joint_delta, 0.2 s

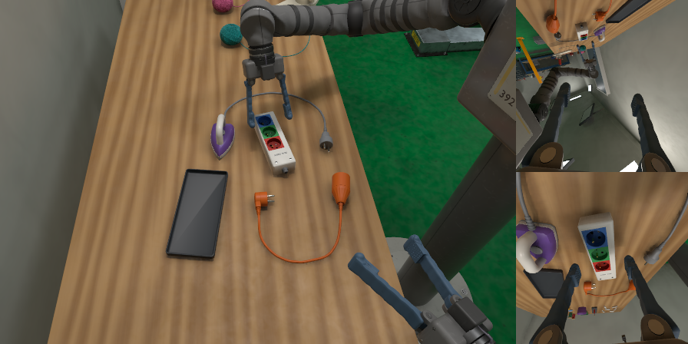R joints 14 55 -2 102 -141 125 70, 452 -400 89, 4 42 -91, -99 10 0, 90. L joints 26 54 -28 111 -62 60 -109, 477 118 270, 11 -99 -7, 91 7 40, 124. Camera 764 289 845, -22 -56 -80, -92 39 -1

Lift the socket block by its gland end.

R489485496501492483506500
